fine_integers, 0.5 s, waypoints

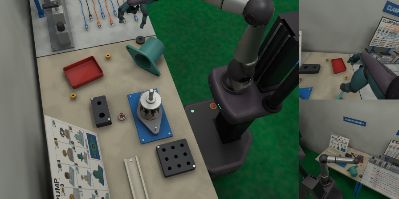R 482 -262 1132, 34 32 -88, 88 -43 18, 72, tips 15 4 124, 24 90 126, 6 91 126, -10 40 66, -22 39 59. Base. Camera 686 576 2022, -17 -46 -87, -96 28 4
48209,-26245,113214,-24817,-16238,-7264,7186,1533,366,12405,2422,9030,12582,631,9074,12560,-987,4038,6606,-2170,3940,5940,0,0,0

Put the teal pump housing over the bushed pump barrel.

36628,-33404,100474,-22391,-10177,-13812,7226,1472,284,12372,2383,8979,12566,635,9091,12561,-989,4045,6568,-2137,3949,5896,2,11,0
